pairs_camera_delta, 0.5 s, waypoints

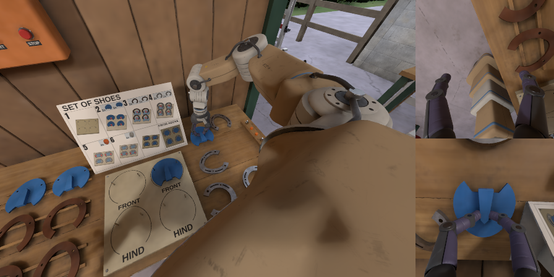R -34 -26 773, 0 65 76, -92 30 -25, 10, tips 0 -14 144, 0 13 146. L -420 430 292, 0 65 76, -2 -76 65, 126, tips 0 75 146, 0 -74 147. Base. Head -51 50. Camera 599, 0 -65 -76

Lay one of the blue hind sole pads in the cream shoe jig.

R: position x=+10 y=+6 z=-78 grip=-10 thumb thumb_x=+0 thumb_y=+35 thumb_z=-24 index index_x=+0 index_y=-50 index_z=-43 | L: position x=+0 y=+0 z=+0 | base forward=+0 left=+0 turn_left=+0.0
